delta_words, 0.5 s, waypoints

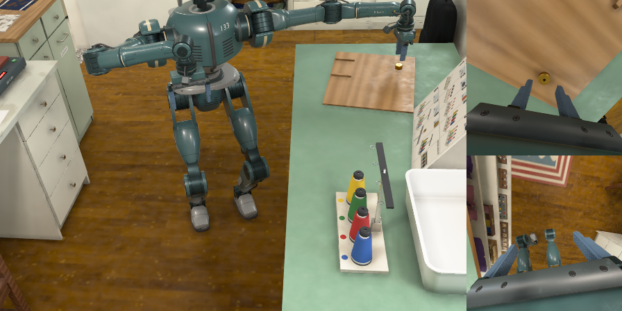R -211 958 1480, 0 100 0, -96 0 -27, 110. L 639 1093 1958, 0 100 1, -7 -1 100, 46. Base. Camera 1168, -4 63 77, 100 7 0

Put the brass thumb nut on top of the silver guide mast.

R right 0 L down 51 away 1 tipaway 0 B500500500
